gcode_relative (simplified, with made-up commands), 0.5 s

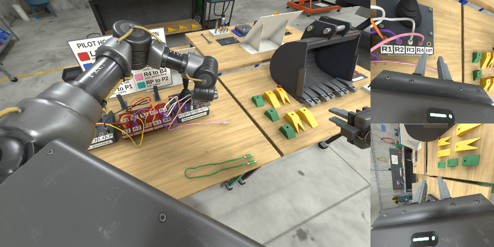R 635 -302 306, 83 35 -44, -20 -56 -81, 27. L 649 171 173, 60 13 -79, 52 -81 26, 26. Base. Head 25 53. Camera 117 31 692, 54 26 -80, 42 -91 0

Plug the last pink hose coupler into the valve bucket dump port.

T2 G91 G1 X13.2 Y-48.5 Z0.4 A-30.4 B17.4 C16.6 S26.5
